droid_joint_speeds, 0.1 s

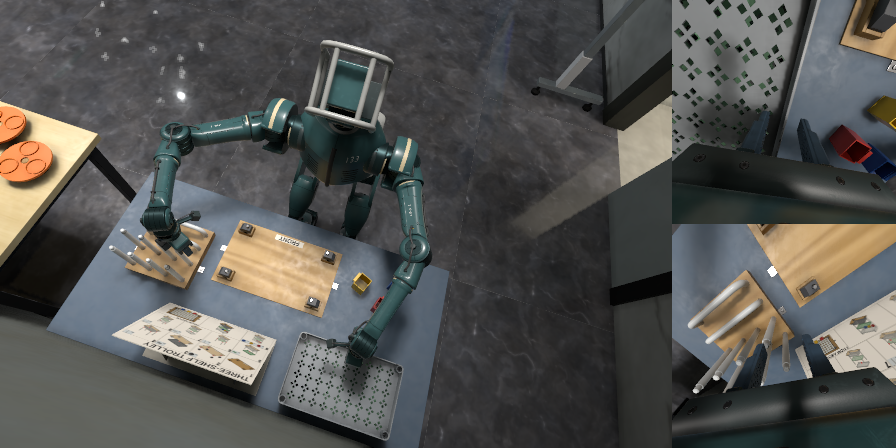R joints 97 57 -88 82 93 -98 47, 513 -369 880, 0 0 -100, 38 93 1, 50. L joints 95 22 -119 43 -66 76 -73, 626 256 759, -1 -1 -100, -100 0 1, 40. Torso joints 244. Base. Camera 763 111 1949, -42 -3 -91, -30 95 10

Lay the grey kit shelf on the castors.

[0.00, 0.00, 0.00, 0.00, 0.00, 0.00, 0.00, 0.55, -0.07, -0.01, 0.00, -0.04, -0.01, -0.05, -0.02, 0.64, 0.000, 0.000, 0.000, 0.00]
